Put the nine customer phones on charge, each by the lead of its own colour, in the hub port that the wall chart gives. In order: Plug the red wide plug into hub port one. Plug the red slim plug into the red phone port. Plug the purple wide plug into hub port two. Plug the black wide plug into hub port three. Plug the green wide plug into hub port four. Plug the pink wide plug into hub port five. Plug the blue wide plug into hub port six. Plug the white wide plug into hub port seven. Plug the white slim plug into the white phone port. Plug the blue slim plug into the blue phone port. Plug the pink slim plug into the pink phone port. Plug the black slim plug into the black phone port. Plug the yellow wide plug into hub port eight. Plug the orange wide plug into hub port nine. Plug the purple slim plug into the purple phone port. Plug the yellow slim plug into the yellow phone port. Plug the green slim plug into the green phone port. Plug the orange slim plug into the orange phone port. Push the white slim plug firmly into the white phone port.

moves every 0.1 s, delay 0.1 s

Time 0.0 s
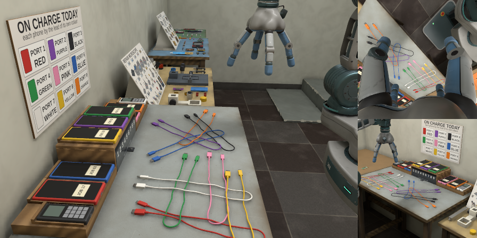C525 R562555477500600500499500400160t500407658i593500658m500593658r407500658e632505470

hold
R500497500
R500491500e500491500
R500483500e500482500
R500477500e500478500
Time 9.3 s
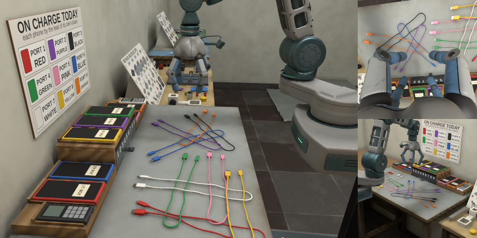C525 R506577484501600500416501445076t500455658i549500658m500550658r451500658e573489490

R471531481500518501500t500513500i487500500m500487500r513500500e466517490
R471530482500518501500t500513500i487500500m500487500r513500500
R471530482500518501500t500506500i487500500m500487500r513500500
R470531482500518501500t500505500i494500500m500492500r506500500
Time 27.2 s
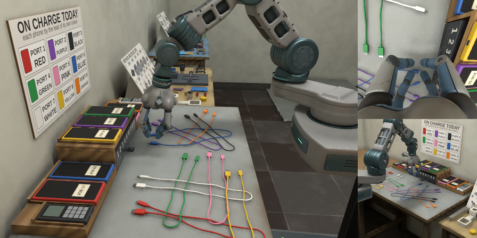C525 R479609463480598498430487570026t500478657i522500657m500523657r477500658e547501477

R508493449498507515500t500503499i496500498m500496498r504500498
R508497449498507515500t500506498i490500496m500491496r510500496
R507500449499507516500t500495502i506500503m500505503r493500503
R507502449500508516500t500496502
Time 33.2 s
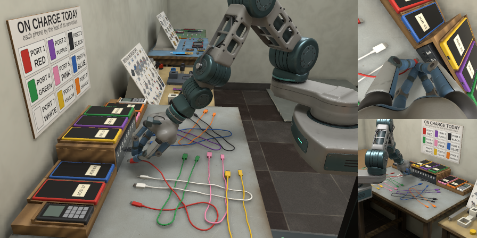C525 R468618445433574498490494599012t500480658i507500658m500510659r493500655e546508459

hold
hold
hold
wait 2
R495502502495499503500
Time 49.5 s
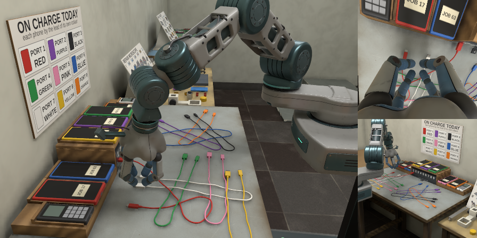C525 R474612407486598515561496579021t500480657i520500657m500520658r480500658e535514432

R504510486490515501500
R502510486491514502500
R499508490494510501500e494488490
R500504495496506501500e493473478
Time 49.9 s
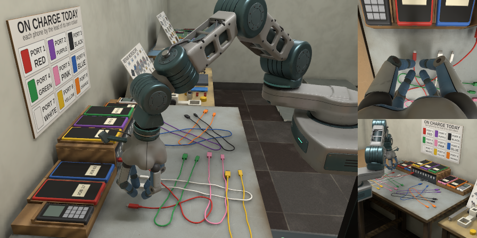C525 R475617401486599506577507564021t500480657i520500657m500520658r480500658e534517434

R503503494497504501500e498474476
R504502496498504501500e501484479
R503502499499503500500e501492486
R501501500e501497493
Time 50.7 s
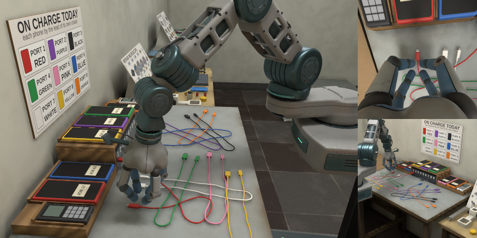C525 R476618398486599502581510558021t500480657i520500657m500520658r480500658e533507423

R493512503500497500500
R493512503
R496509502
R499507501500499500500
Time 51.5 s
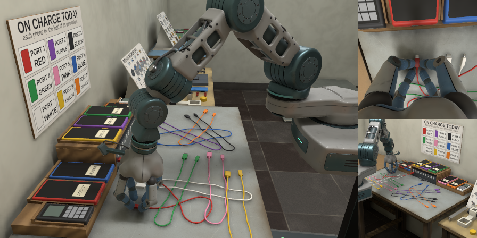C525 R473626400486599502579510561021t500480657i520500657m500520658r480500658e529512423

hold
hold
Rt500505500i495500500m500495500r505500500
hold
Rt500505500m500495500r505500500
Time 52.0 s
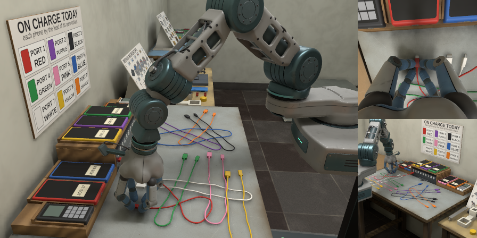C525 R473626400486599502579510561018t500482657i518500657m500519658r482500658e529512422

Rt500505500i495500500m500495500r505500500
Rt500505500i495500500m500495500r505500500
Rt500505500i495500500m500495500r505500500
Rt500500499i500500499m500494500r505500500
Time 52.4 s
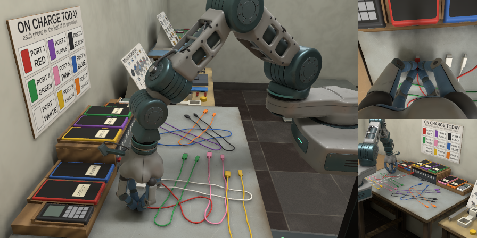C525 R473626399486599502579510561007t500487658i514500658m500513658r487500658e529512422

R500501500t500500499i500500499m500494500r506500500
Rt500502499i497500499m500495499r505500499
R500501500t500512495i483500492m500485491r515500491
Rt500508497i489500495m500492494r508500494
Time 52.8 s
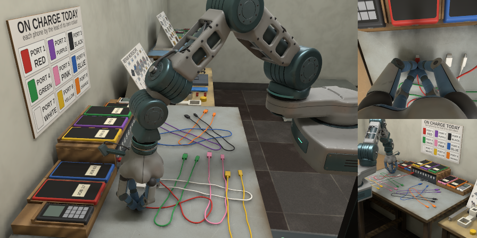C525 R473626399486599502579510561004t500487658i514500658m500510659r490500659e529512422

Rt500509496i488500494m500492494r508500494
Ri487500493m500491494r509500494
Rt500510495i486500493m500490494r511500494
Rt500511494i485500492m500489493r513500493
Rt500512494i483500491m500487493r514500492
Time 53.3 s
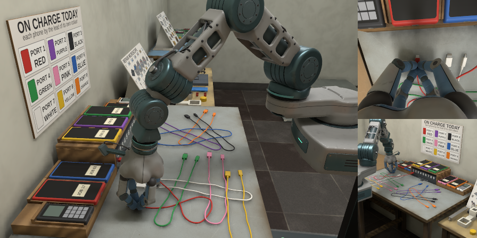C525 R473626399486599502579510561003t500487658i514500658m500509657r490500657e529512422

Rt500513494i482500491m500486492r515500492
Rt500513493i481500489m500485491r516500490
Rt500514492i480500488m500484490r518500489
Rt500515492i479500488m500482490r519500489
Ri477500487m500481489r520500488
Rt500517491i476500486m500480488r521500487
Ri475500485m500479486r522500486
Rt500518490i474500484m500478486r523500485
Rt500519489i473500483m500477484r524500484
hold
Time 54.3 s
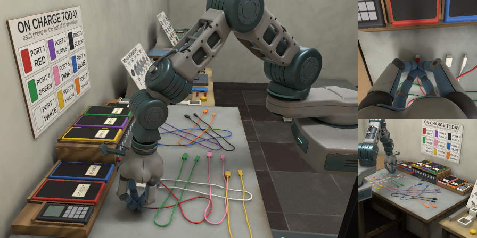C525 R473626399486599502579510561003t500487658i514500658m500509657r491500657e529512422

Rt500520488i471500481m500475483r526500482
hold
Rt500522487i469500479m500473481r528500480
hold
Rt500523486i467500477m500472479r529500479
R500499500t500524485i466500476m500471478r530500478
R500498500i465500475m500470477r531500476
R500494500t500525484i464500474m500469476r532500476
R500489500t500526483i463500473m500468475r533500474
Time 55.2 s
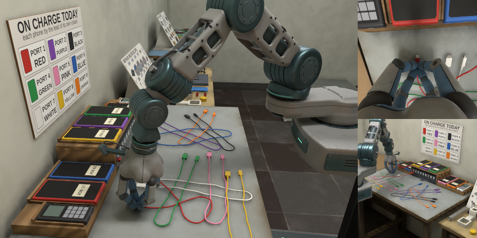C525 R473626399486599502579510561002t500487658i514500658m500508657r491500657e529512422

R501484500
R501480500t500527482i462500471m500466473r535500472
R494483501499499501500
R483493502497499501500
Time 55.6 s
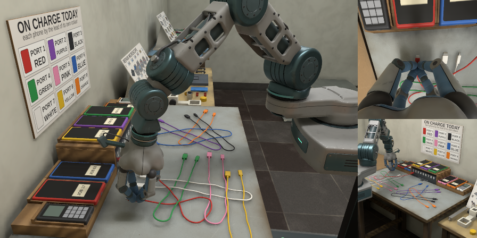C525 R474619399486599502579510561002t500487658i514500658m500508657r491500657e531508424

R476501504496498501500
R476503504496498501500
R483501502497498502500
R492500501498499501500
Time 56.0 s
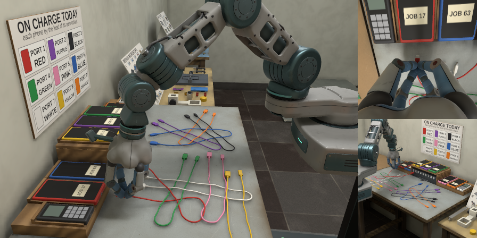C525 R465618400485599497577514562002t500487658i514500658m500508657r491500657e528511427

R498500500
hold
hold
R494500502500497502500
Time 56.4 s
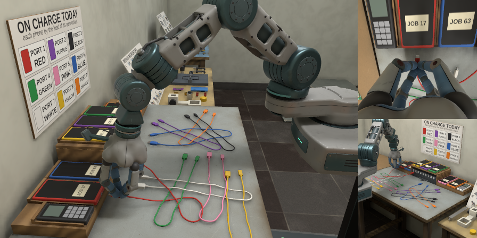C525 R463618401484599495576516563002t500487658i514500658m500508657r491500657e527511428

R488499503500495502500
R488499503500496501500
R492500501500498501500
R496500500
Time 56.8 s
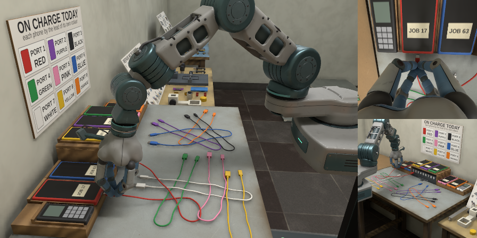C525 R459618402482598494573517566002t500487658i514500658m500508657r491500657e525513429

R498500500
R497500500
hold
hold
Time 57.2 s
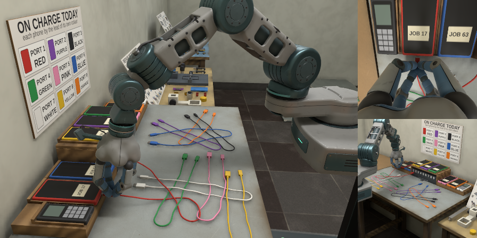C525 R458618401482598494572517567002t500487658i514500658m500508657r491500657e525514429

hold
R498500501
R496500501
R495500501
hold
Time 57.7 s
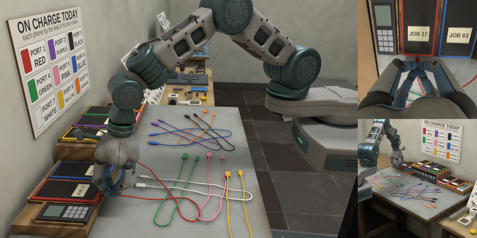C525 R458618401482598494572517567002t500487658i514500658m500508657r491500657e525514429

R496500500
R495500500
hold
R495500501
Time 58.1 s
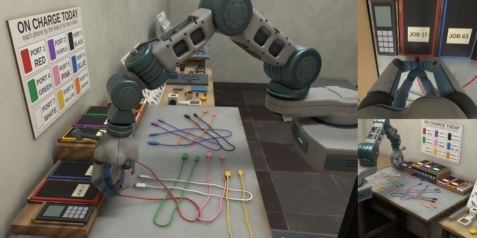C525 R457618401483598494572517567002t500487658i514500658m500508657r491500657e524514428

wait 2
R495501501500500504500
R495502501501500508500
hold
R492499501499501498500
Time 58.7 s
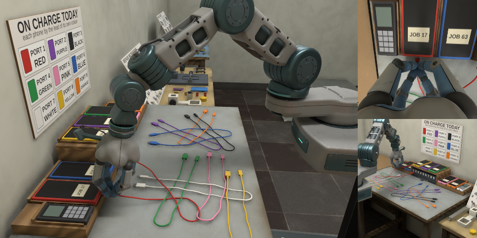C525 R457618402478597495571519567002t500487658i514500658m500508657r491500657e525513428

R490497501499501492500
R491497501499500490500
R494498501499500495500
R497501501500500504500
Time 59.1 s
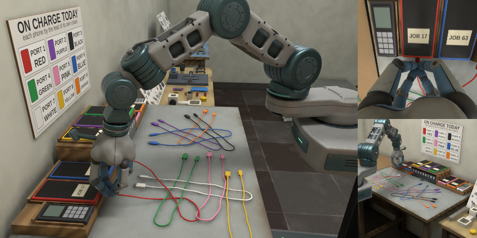C525 R456617402487599495573513567002t500487658i514500658m500508657r491500657e522517429

R498502500500501508500
hold
hold
R497500501500500501500
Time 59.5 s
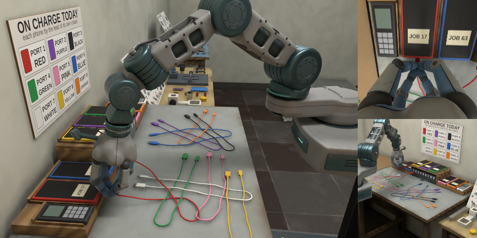C525 R456618402482598495573517567002t500487658i514500658m500508657r491500657e524515428

hold
hold
R499500500
Rm500467473
Rt500520487i471500480m500476482r525500481
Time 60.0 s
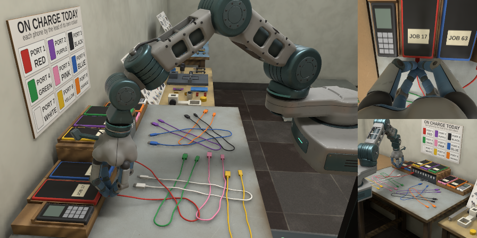C525 R456618402482598495572517567002t500487658i514500658m500508657r491500657e524515428

Rt500505495i490500493m500495495r506500494
Rt500494499i505500499m500510501r491500500
Rt500493500i507500499m500512501r490500501
Rt500492501i508500500
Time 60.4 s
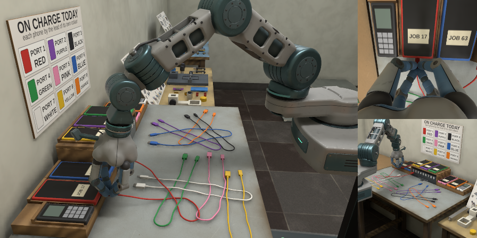C525 R456618402482598495572517567005t500486657i514500657m500510656r489500656e524515428

R501500500t500496501i505500501
Rt500499500
Rt500501500i499500500
Ri499500500
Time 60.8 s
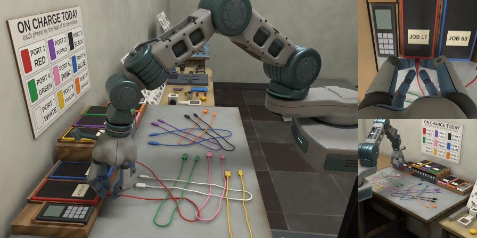C525 R456618402482598495572517567021t500480658i520500657m500520657r480500658e524515428

hold
R502498501
R503495500
R504491500
R505488500
R508484500
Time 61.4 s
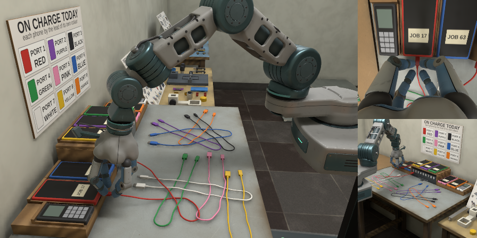C525 R457616402482598495572517567021t500480658i520500657m500520657r480500658e525513429

R509482500
R506487500
hold
hold
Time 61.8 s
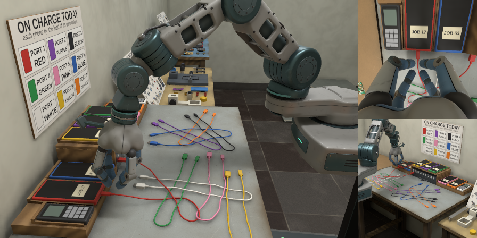C525 R460609401481598495572518567021t500480658i520500657m500520657r480500658e529508430

hold
R503495513503498499500t500499500i501500500r499500500
R506490527507496499500
R509486540509495499500
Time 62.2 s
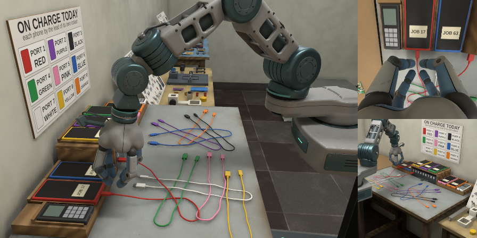C525 R461608403482598496572516568021t500480658i520500657m500520657r480500658e529507430

R511484546511494500500
R511486550512494500500
R512489552513494500500
R512493553514493500500
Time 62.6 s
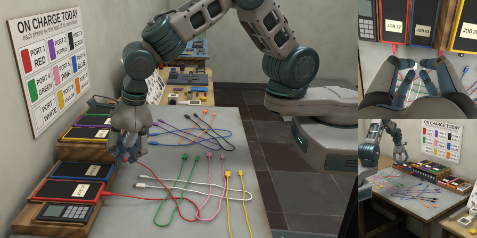C525 R465602423482598509566505575022t500479658i521500657m500520657r480500658e535501436

R512497554514493500500
R513500554514493501500
R513502554513493502500
R512503553513493502500
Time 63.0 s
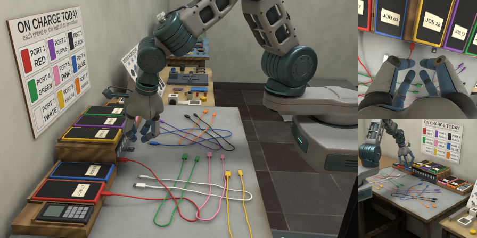C525 R470601446479594526558490581022t500479658i521500657m500520657r479500658e539496442

R512504553513493503500
R512506553513493503500
R513507553513493504500
R513509553513493504500
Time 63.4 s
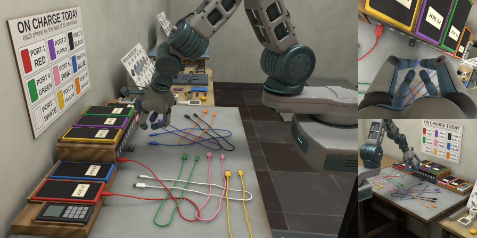C525 R475602470472587540549477584022t500479658i521500657m500520657r479500658e542494449

R513512552512493504500
R512516551511493505500
R512518551511493506500
R512521549511494506500
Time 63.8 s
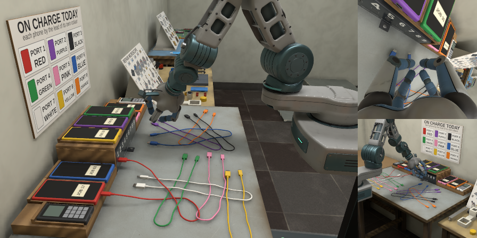C525 R480607493462577551542465584022t500479658i521500657m500520657r479500658e539496455

R511523545510494505500
R509521537508495504500
R507516528506496504500
R504509515
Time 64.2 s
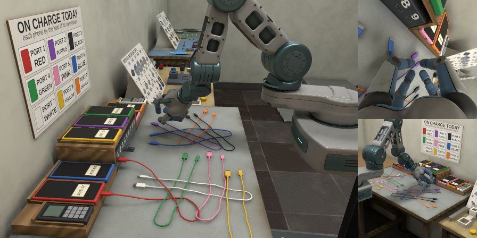C525 R485616512452566558537456581022t500479658i521500657m500520657r479500658e528506463

hold
hold
hold
R490502502
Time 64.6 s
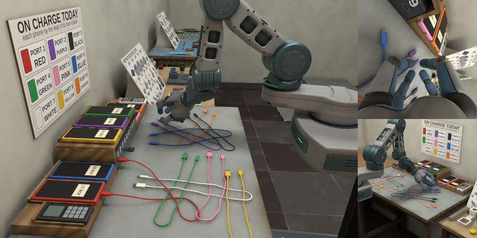C525 R486618516449563559537454581022t500479658i521500657m500520657r479500658e525510465

R481504505
R481505506500501500500
R486505504
R491505502
